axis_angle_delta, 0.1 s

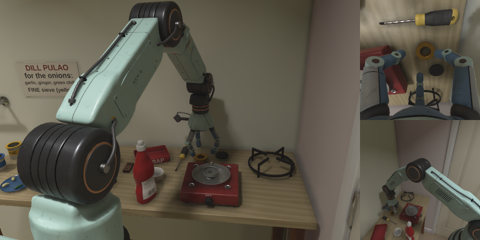R 576 -59 56, -1 0 -100, 85 -53 -1, 67, tips 0 -42 147, 36 21 146, -36 20 146. Base. Camera -361 -308 598, 87 30 -40, 31 -95 -5

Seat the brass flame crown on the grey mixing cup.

position: 1.3 0.6 -1.2; rotation: 0.11 -0.19 0.98 2.8; gripper: 6.8; thumb: 0.0 0.0 0.0; index: 0.0 0.0 0.0; middle: 0.0 0.0 0.0
base: 0.0 0.0 0.0
